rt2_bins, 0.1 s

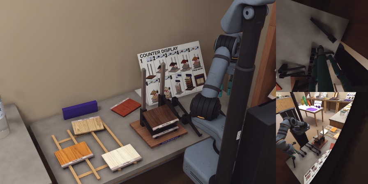R 431 -335 112, -6 9 -99, -56 -83 -4, 50. Base. Camera -569 798 1037, 73 -43 -53, -51 -86 0

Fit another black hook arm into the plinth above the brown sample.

0 128 111 121 129 131 133 155 128 128 128
